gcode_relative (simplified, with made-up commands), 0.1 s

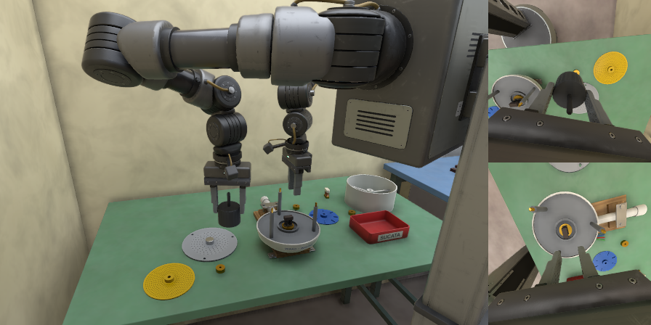R 342 38 202, 0 -1 -100, 91 -42 0, 32. L 340 288 222, 0 -1 -100, 68 73 0, 57. Base. Camera -210 676 596, 73 -58 -35, -62 -78 0

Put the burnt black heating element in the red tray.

T1 G91 G1 X0.3 Y2.8 Z-14.5
T2 G91 G1 X-0.3 Y3.5 Z-0.3 A0.0 B0.0 C0.0 S47.2
